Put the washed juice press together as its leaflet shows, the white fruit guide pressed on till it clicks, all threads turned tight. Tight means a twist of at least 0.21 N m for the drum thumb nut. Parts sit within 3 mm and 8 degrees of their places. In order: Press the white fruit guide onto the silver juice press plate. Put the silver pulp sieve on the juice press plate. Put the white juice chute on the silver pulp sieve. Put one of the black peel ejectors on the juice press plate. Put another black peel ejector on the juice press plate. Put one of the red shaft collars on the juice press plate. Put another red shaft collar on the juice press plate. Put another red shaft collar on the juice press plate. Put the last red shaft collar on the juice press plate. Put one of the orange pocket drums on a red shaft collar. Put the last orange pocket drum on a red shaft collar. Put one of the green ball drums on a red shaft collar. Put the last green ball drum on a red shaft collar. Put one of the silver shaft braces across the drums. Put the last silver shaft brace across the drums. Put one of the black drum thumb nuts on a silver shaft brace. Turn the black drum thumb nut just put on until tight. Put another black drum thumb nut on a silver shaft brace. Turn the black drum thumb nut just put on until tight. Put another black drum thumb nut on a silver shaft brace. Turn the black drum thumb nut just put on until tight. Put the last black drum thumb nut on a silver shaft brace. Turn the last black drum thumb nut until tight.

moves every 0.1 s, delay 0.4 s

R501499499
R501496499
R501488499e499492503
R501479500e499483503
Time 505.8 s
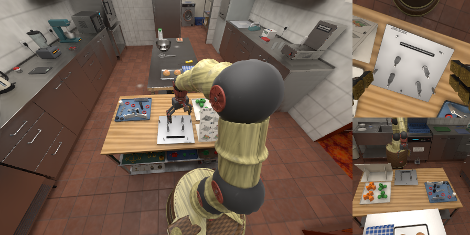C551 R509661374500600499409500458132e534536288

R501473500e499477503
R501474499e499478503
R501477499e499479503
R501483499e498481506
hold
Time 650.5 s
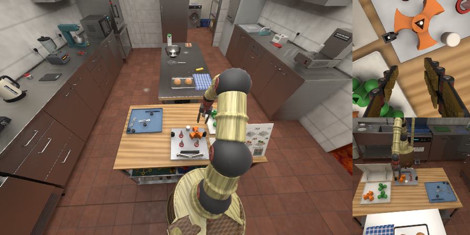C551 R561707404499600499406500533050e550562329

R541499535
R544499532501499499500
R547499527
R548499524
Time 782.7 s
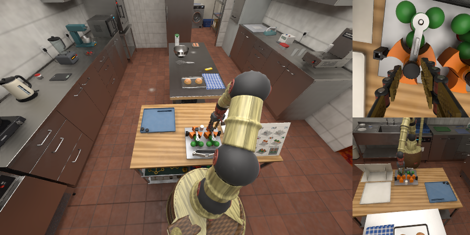C551 R579710386500600499406499466037e560560321

R499498499501441500500
R499498499501442500500
R499498498500442500500
R500498499500441500500
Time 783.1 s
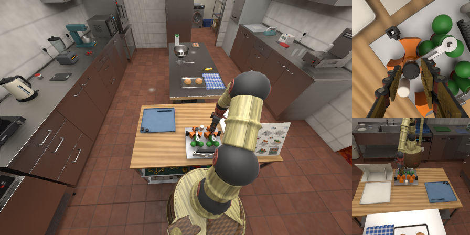C551 R580710386499600499461499408037e560560322

R500498499500441500500
R500499499501453500500
R499498498501475500500
R499498498
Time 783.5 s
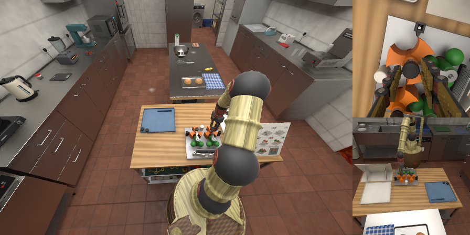C551 R579710386500600499540499408037e560560322

hold
hold
R500499499500500500463
hold
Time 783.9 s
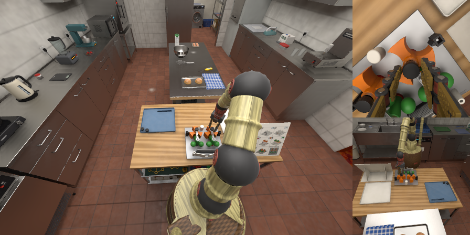C551 R579710386500600500581500441037e560560321

hold
hold
hold
hold
hold
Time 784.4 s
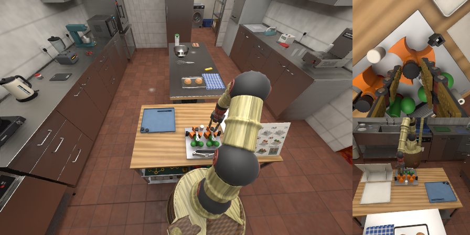C551 R580710386499600499581500441037e560560321

hold
R500498498500504500500
R500498498500523500500
R500498498500544500500
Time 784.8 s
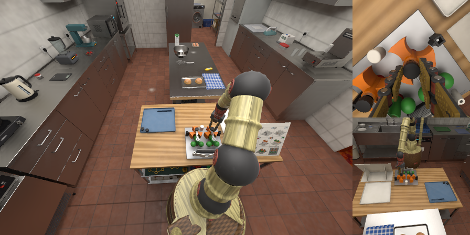C551 R580710386499600500581500441030e560560321

R500498498500556500500
R500498498499559500500
R500498498499560500500
R500498498500560500500
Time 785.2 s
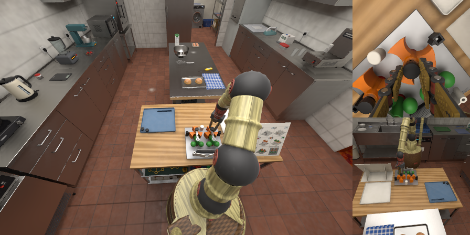C551 R580710386499600500574500433030e560560321

R500498498500559500500
R500498498499559500500
R499498498499559500500
R499498498500559500500
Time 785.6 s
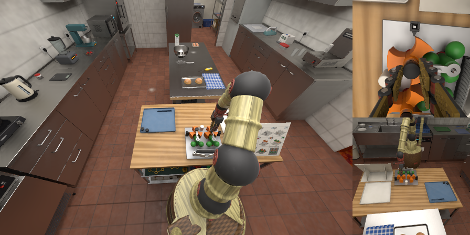C551 R580710386499600500504500400030e560560321

R499498498500559500500
R499498498500559500500
R499498498500559500500
R500498499500559500500
